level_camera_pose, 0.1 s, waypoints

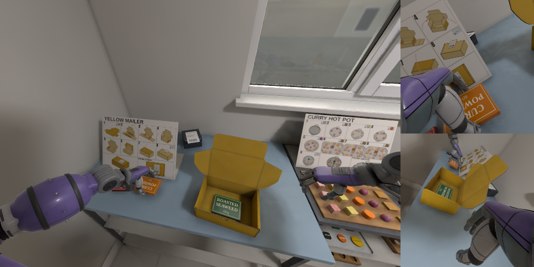R 408 455 252, 0 100 1, -84 0 55, 42, tips 15 18 124, 21 75 125, 4 75 126, -13 76 122. L -243 567 357, 14 99 0, -26 3 -96, 69, tips 16 -5 124, 21 -89 125, 4 -89 125, -13 -89 121. Base. Camera 1396, 0 60 80, 100 0 0
R602614313500600501416500555042t500500500i500500500m500500500r500500500 L439642339514599500474503404069t500500500i500500500m500500500r500500500 B500500500

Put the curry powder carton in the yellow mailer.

R602614313500600501416499554042r500499500 L454636335514599499473503404054t501476498i500514500m500507499r500503500 B500501500
